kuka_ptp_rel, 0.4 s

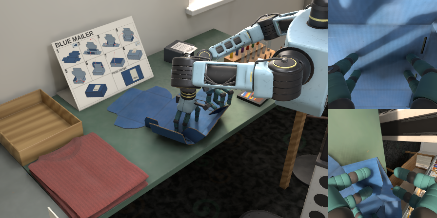R joints 59 33 -88 80 111 -84 -111, 344 -80 857, -62 34 -71, -63 33 71, 34, tips 19 -25 110, 19 25 109, -19 25 110, -19 -25 109. L joints 84 12 -121 81 88 -57 -18, 449 35 816, 0 0 -100, -1 100 0, 87, tips 19 52 131, 19 -52 131, -19 -51 131, -19 51 131. Torso joints 757. Base. Camera -128 1197 1807, 41 -70 -58, -86 -51 0

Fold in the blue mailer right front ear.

R: PTP_REL {A1 -3.58, A2 11.44, A3 4.96, A4 4.30, A5 3.21, A6 10.13, A7 8.89}
R: GRIP(33.8)
R: SET_thumb({thumb_x 0.0, thumb_y -0.1, thumb_z -1.1})
R: SET_ring({ring_x 0.0, ring_y -0.3, ring_z 1.0})
L: GRIP(86.1)
